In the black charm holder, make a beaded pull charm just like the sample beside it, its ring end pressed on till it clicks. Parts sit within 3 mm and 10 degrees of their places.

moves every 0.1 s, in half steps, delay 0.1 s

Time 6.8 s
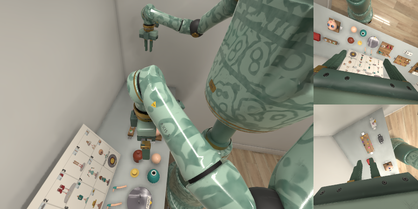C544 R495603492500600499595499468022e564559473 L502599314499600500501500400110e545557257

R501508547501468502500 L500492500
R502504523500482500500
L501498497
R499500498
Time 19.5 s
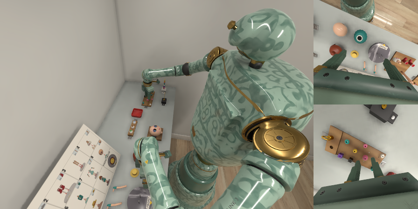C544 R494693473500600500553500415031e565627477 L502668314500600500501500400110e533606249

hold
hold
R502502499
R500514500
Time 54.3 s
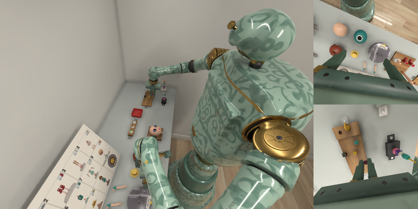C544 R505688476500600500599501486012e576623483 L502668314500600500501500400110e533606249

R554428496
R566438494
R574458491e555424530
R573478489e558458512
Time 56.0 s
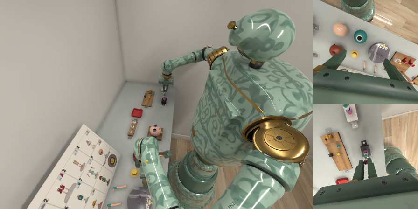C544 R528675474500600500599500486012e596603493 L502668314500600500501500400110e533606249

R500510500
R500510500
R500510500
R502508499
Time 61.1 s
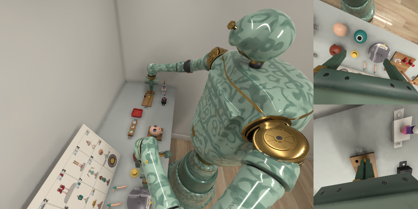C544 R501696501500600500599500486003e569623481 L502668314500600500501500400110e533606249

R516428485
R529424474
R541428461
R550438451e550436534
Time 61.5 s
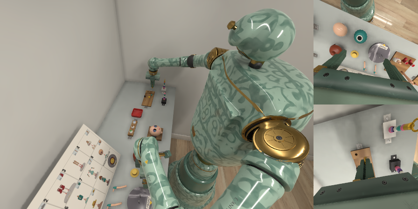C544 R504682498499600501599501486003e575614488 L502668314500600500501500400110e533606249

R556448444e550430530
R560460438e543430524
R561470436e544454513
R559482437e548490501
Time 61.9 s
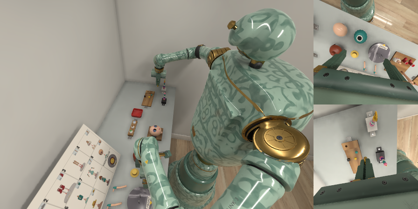C544 R515670486499600501599501486003e586600495 L502668314500600500501500400110e533606249

R555494442e547514493
R542504458499502498500
R526508473
R513508484
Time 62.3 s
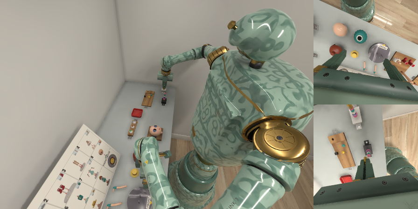C544 R527669475500600500599500486003e595600494 L502668314500600500501500400110e533606249

R505506496
hold
R500502500
hold
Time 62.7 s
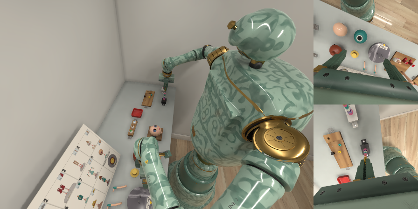C544 R528670473500600500599500485003e596601494 L502668314500600500501500400110e533606249

hold
hold
R502502499
R503506501
R501508502
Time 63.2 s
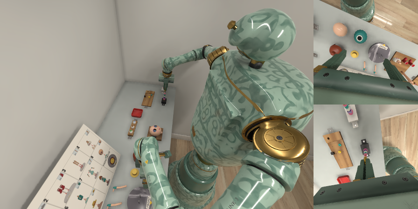C544 R528671473500600500599500485003e596601494 L502668314500600500501500400110e533606249

R500510500
R500510500
R500510500
R500510500
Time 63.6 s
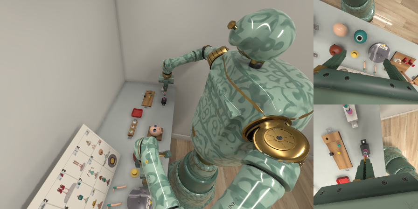C544 R528673473500600500599500485003e596602493 L502668314500600500501500400110e533606249

R502510499
R502508499
R500498500
hold
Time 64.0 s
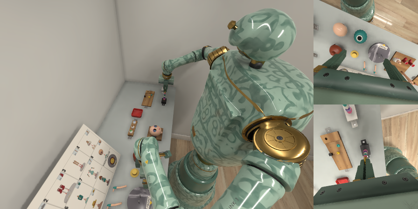C544 R528674473500600500599500485003e596602493 L502668314500600500501500400110e533606249

hold
hold
R502498499
hold
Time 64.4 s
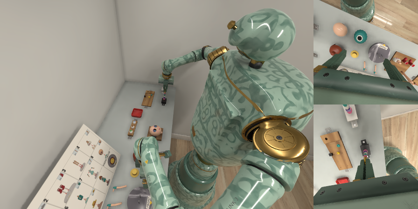C544 R528674473500600500599500485003e595602493 L502668314500600500501500400110e533606249

hold
hold
R502502499
R502506499
R500510500
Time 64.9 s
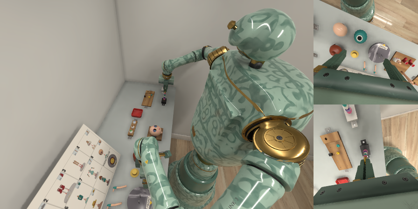C544 R528674473500600500599500485003e596602493 L502668314500600500501500400110e533606249

R500514500
R503516501
R503518501
R504520500
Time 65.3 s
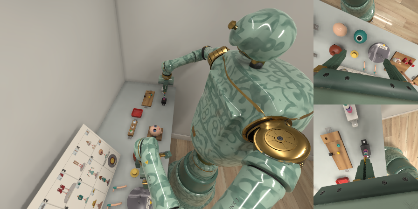C544 R528675473500600501599500486003e595602493 L502668314500600500501500400110e533606249

R504522500
hold
hold
hold
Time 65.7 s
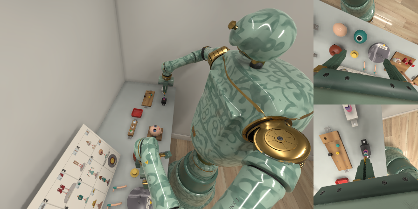C544 R528676473500600501599501486003e595603493 L502668314500600500501500400110e533606249

R505506502
R505498502
R503494501
R500490500
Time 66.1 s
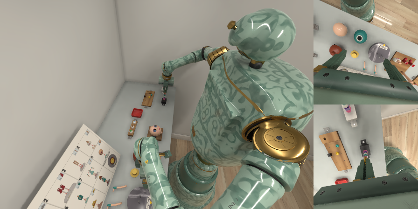C544 R528676473500600500599500485003e595603493 L502668314500600500501500400110e533606249

R500492500
hold
R501498502
hold
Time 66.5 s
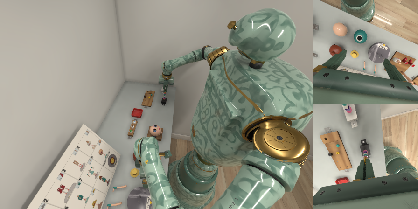C544 R528675473500600500599500485003e595602493 L502668314500600500501500400110e533606249

hold
hold
R502504499
R502506499
R500506500
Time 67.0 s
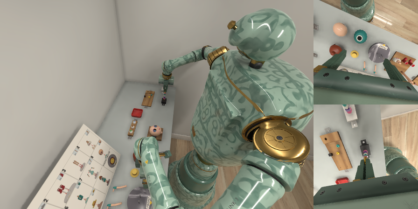C544 R528675473500600500599500485003e595602493 L502668314500600500501500400110e533606249

R500504500500500500537
hold
hold
hold
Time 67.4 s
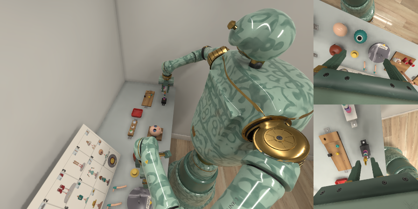C544 R528676473500600500599500485041e595602493 L502668314500600500501500400110e533606249

R500494500500500500520
R500476500503500503500
R500454500507500508500
R503432497512500515500
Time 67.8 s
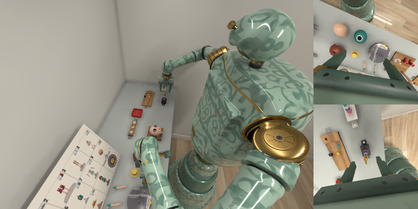C544 R528674473499600501599501485060e596602493 L502668314500600500501500400110e533606249

R509422495515500518500
R514436491516500520500
R513460489516500520500
R508480493511500513500
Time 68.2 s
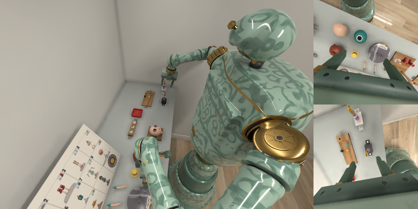C544 R530659472487598511598515486060e605602492 L502668314500600500501500400110e533606249

hold
hold
hold
hold
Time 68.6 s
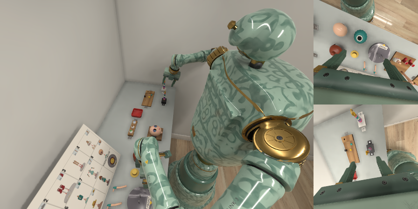C544 R531657471481597516597521487060e608604490 L502668314500600500501500400110e533606249

hold
hold
hold
hold
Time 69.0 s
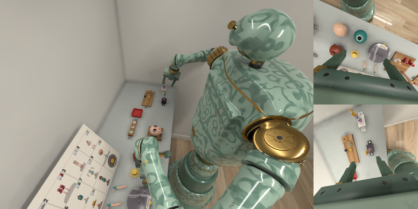C544 R531657471481597516597521487060e608604490 L502668314500600500501500400110e533606249

hold
hold
hold
hold
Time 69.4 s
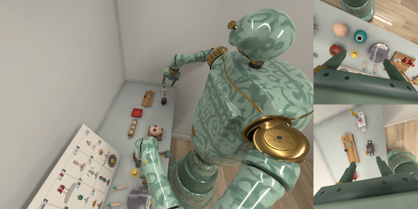C544 R531657471481597516597521487060e608604490 L502668314500600500501500400110e533606249

done
